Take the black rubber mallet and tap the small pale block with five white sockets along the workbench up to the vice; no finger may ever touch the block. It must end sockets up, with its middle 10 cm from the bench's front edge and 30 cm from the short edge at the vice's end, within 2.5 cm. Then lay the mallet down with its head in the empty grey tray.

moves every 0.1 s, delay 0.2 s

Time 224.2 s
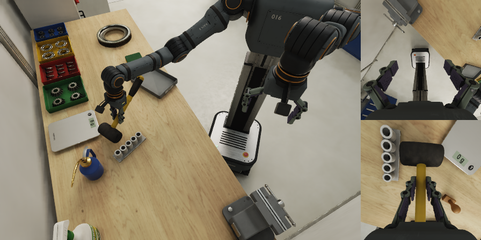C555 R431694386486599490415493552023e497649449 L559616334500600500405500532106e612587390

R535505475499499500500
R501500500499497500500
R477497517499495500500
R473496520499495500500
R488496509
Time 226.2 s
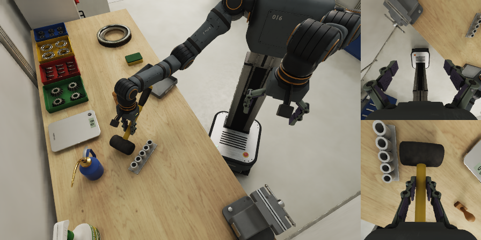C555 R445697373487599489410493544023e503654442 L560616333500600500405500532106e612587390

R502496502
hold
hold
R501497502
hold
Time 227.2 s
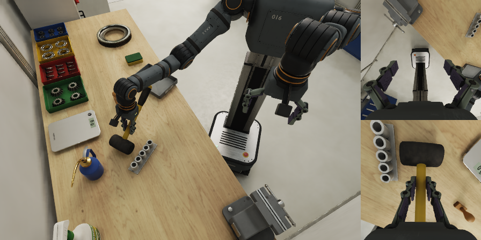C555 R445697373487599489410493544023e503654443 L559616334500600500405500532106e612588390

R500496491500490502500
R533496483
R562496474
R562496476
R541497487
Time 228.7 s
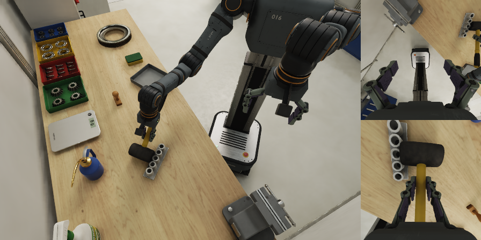C555 R468697363486598488406491533023e513663440 L560616333500600500405500532106e612588390

R475497513
R489497507
R528496489
R561496476
R562496476
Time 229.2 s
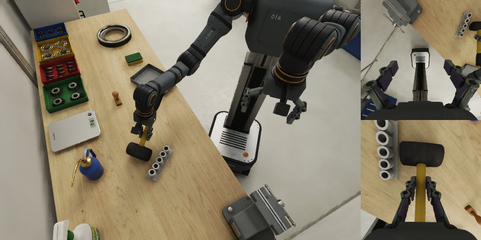C555 R463697366488598488406492533023e511661441 L558616334500600500405500532106e612588390

R539496486
R503497501
R478498511
R475498513
R489497507
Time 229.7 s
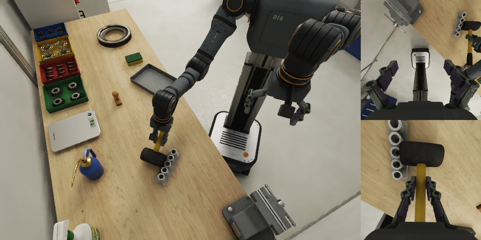C555 R478697359487598488406492533023e519666437 L560616333500600500405500532106e612588390

R528497490
R561496476
R561496476
R539496486
R501497501
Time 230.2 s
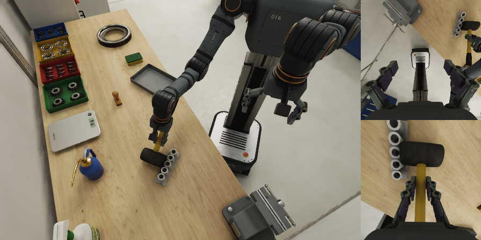C555 R482697358486598488406491534023e520666436 L559616334500600500405500532106e612588390

R475498513
R471498514
R481497510
hold
hold
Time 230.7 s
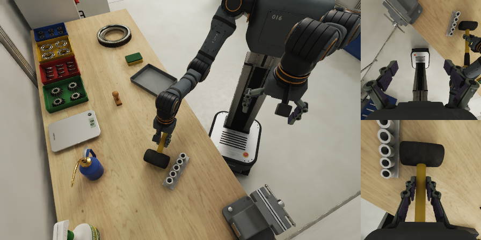C555 R482697358488599488406493533023e522666435 L559616334500600500405500532106e612588390

hold
hold
hold
hold
R495498493499497500500
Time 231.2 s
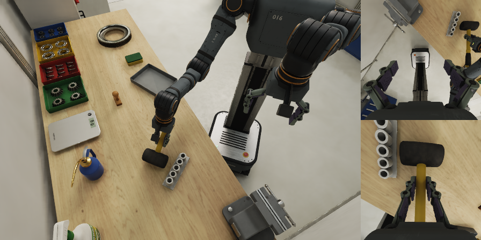C555 R481697358487598488406492533023e521666436 L560616333500600500405500532106e612588390

R492498486499495499500
R492497485499495500500
R501496488
R532496483499498501500
R562496475
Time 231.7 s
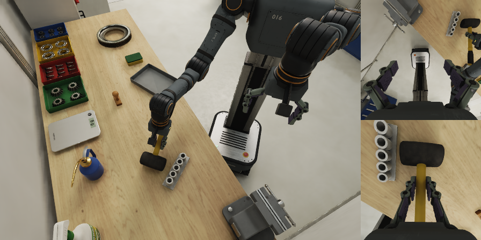C555 R478697354489599487405493529023e520663433 L559616333500600500405500532106e612588390

R563496476
R542496487500500500500
R509497507500502499500
R486498523499503499500
R481498525
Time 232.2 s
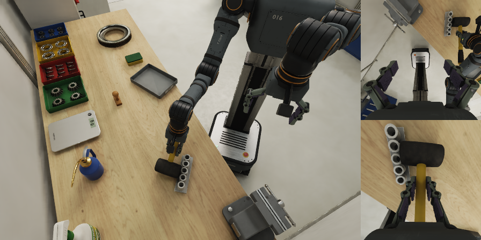C555 R495697347488598487404492528023e531665427 L560616333500600500405500532106e612588390

R492497515499502500500
R528497494
R561496478
R562496476
R540496486
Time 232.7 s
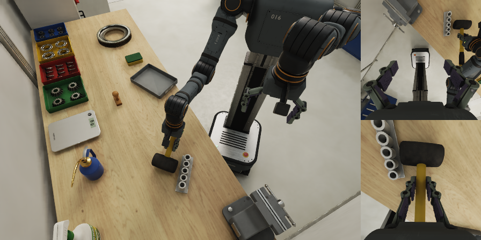C555 R493697352489599487405493531023e528667432 L559616334500600500405500532106e612588390

R501497502
R474497513
R470498514
hold
R494497504
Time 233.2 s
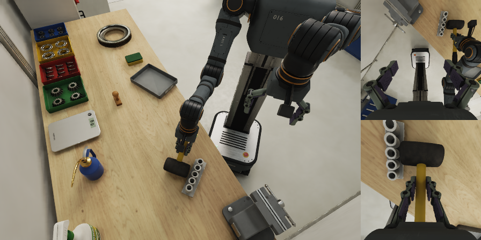C555 R502697349489599487405493531023e536668428 L560616333500600500405500532106e612588390

hold
hold
hold
hold
hold
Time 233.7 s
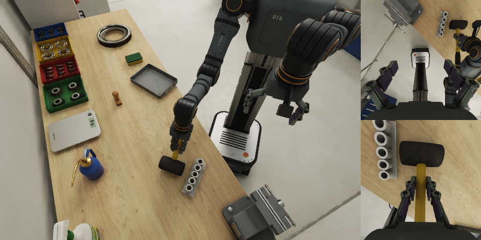C555 R499697350489599487405493531023e533668430 L560616333500600500405500532106e612588390

R501497501
R502497500
hold
hold
R501497501
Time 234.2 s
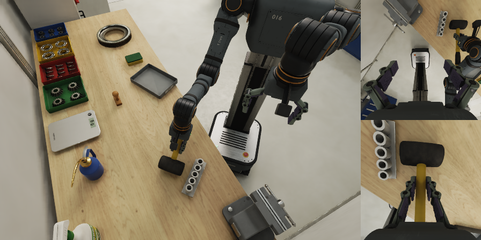C555 R498697350489599487405493531023e532668430 L559616334500600500405500532106e612588390

hold
hold
R538497488500502501500
R568496477
R571496476500502501500
R546495486
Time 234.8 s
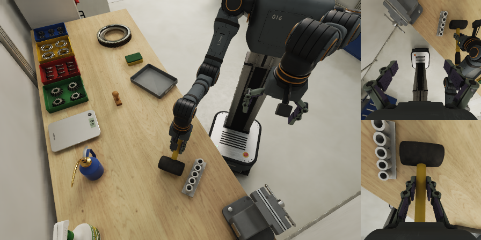C555 R499697350489599488405493532023e534668429 L559616334500600500405500532106e612588390

R507496500
R479497511
R474498513
R487498507
R526497491
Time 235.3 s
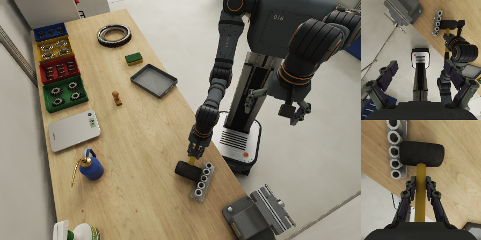C555 R514697345487599488406492533023e544668425 L561616333500600500405500532106e612588390

R560496476
R562496476
R540496485
R502497502
R474497513
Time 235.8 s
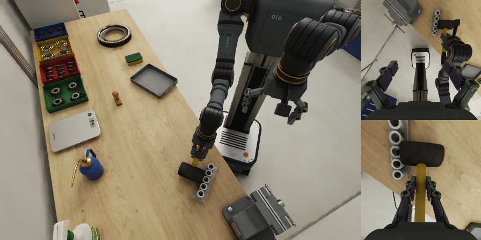C555 R522697341487599489406492534023e551666423 L559616334500600500405500532106e612588390

R470498515
hold
R494497504
hold
hold
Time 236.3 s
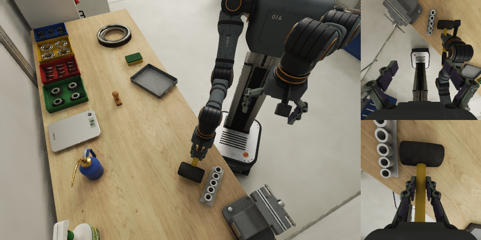C555 R518697343488599488406493533023e548667424 L559616334500600500405500532106e612588390

hold
hold
hold
R501495502 L503498504e501496500
R502490501e499491498 L504493503e501491500
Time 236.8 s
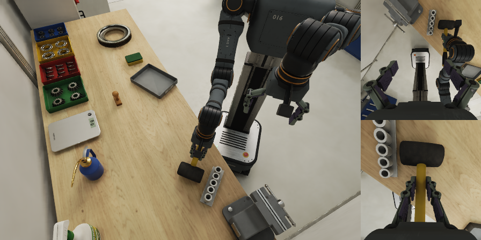C555 R518697343488599488406492533023e547667424 L560616333500600500405500532106e612588390

R502482501e499483498 L504485503e501484500
R502474501e499475498 L504476503e501478499
R501466501e498469497 L504468504e501473499
R501459502e498465496 L504462504e501470499
R501461502e498465496 L504464504e501470499
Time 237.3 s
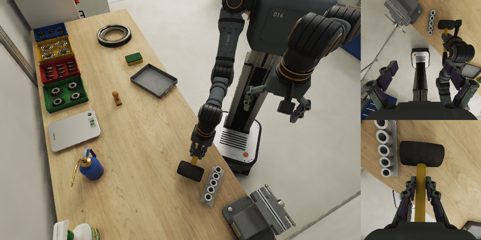C555 R518693343488599488406492533023e547664424 L560613333500600500405500532106e612583391

R501463501e498466497 L504466503e501470499
R502466501e499467497 L504468503e500471499
R502465501e499466497 L503468503e501470499
R502465501e499467498 L503468503e500470499
R502466502e499467498 L503468503e500470499
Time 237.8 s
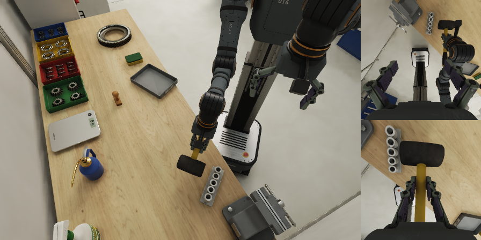C555 R518679343488599488406492533023e547651424 L560599334500600500405500532106e612571390

R501469502e499467499 L503471504e500471499
R501474502e499470499 L504476504e500471499
R501482501e499478499 L504484503e500480499
L504492503
R502494501
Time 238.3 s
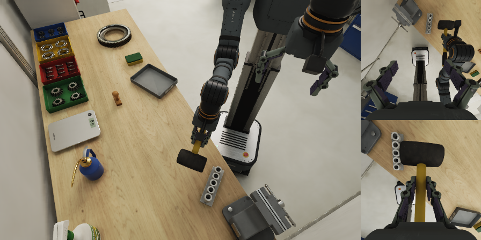C555 R518667343488599488406492533023e547639424 L560587334500600500405500532106e612558390

hold
hold
hold
R501496502499501501500
R501498505499505502500
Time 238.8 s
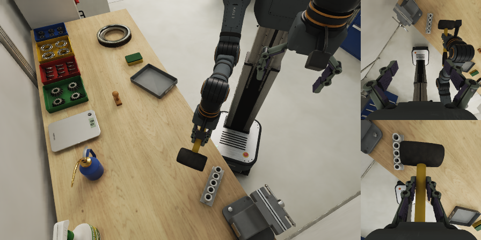C555 R518666343488599488406492533023e547636424 L559585333500600500405500532106e612555390

R498500510498511504500
R491505523498518505500
R481509537498523507500
R472512550498526508500
R466514558498528509500
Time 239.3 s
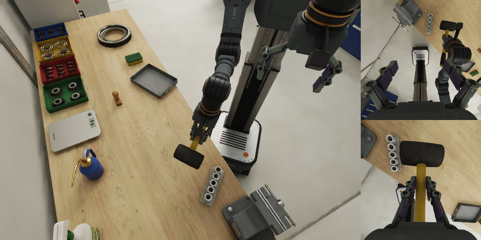C555 R516667347482598488411489545023e549638426 L560585333500600500405500532106e612555390

R464514562498529509500
R465514564498530509500
R466514565498529509500
R468514566498529510500
R470513568498529510500
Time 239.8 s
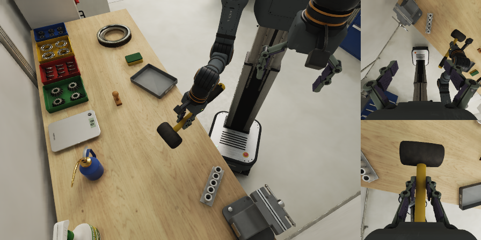C555 R502673369468595495437483576023e546649442 L559585334500600500405500532106e612555390

R471512568498529510500
R473512569498529509500
R475512570498528509500
R477512571498528509500
R479512571498528509500
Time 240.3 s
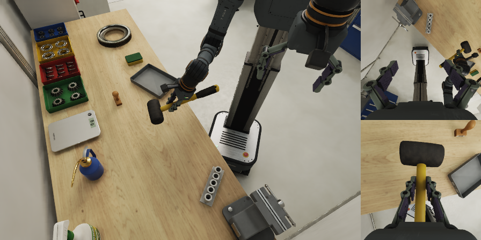C555 R490679395457590507473480594023e537654463 L560585334500600500405500532106e612555390

R480511571498528510500
R482511571498528510500
R484511571498528510500
R487511570498528509500
R489510567498526508500
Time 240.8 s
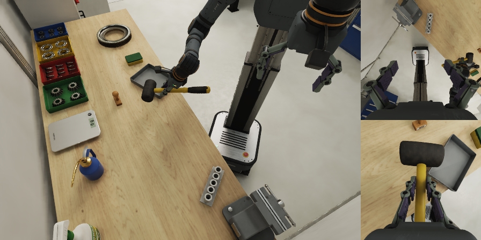C555 R481685422452585521513483598023e523649488 L559585334500600500405500532106e612556390

R491509563499525508500
R493509556499522507500
R494509550499520507500
R495510540499515506500
R497511531500512504500
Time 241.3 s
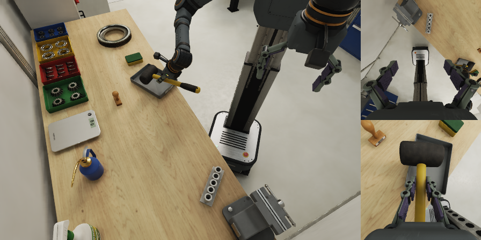C555 R476691447454581535547489587023e508631506 L559585334500600500405500532106e612556390

R499508520500507503500
hold
hold
hold
hold
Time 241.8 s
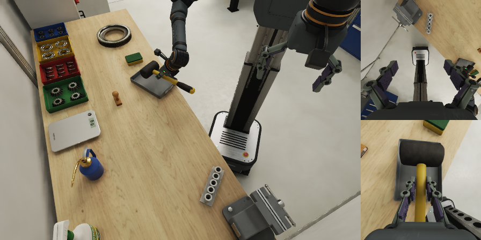C555 R474695457455580541559492581023e503622510 L559585334500600500405500532106e612556390

hold
hold
R502497501501500501500
R503496500
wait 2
R502497501
hold
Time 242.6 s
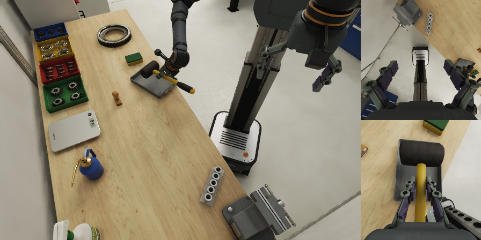C555 R475695456455579541559492581023e504623510 L560585334500600500405500532106e612556390

hold
R501509501
R500519501
R501527502501501500500
R501528502
R502524501
R501520501500500500516
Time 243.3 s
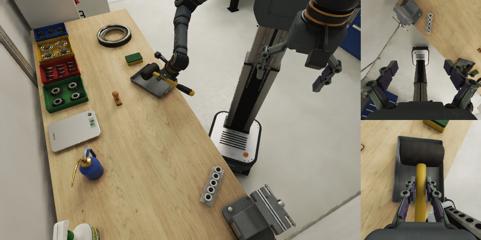C555 R474700457455579542559491580023e509629510 L560585334500600500405500532106e612556390

R502512500
hold
hold
hold
hold
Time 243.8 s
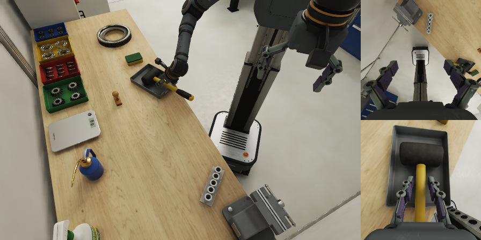C555 R474707457456579542559491580039e516636508 L560585334500600500405500532106e612556390

R501499501
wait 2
R506486497500500500503
R510474493500500500518
R512461491
R510456491500500501535
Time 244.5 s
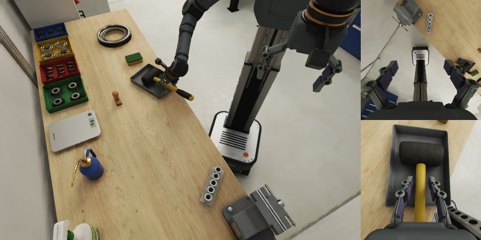C555 R474707457456579542559491580039e516636509 L560585334500600500405500532106e612556390

R508456494
R505461497500500500500
R503472500
R502484501
hold
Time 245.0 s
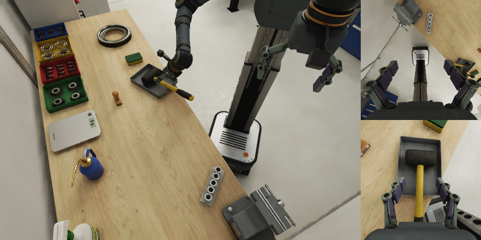C555 R478692453455579541559492580075e507628509 L560585334500600500405500532106e612556390

hold
hold
hold
hold
hold
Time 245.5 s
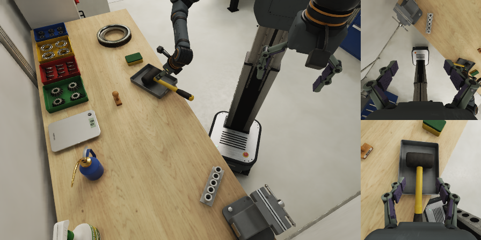C555 R478688453455579541559491580075e503623509 L560585334500600500405500532106e612556390

hold
hold
hold
hold
hold
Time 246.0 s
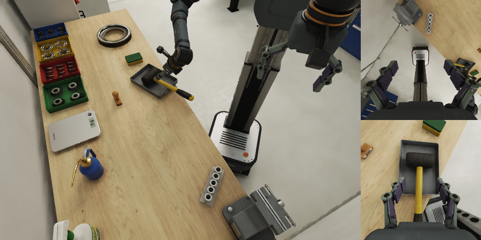C555 R478688453456579541559491580075e503623509 L560585334500600500405500532106e612556390

done
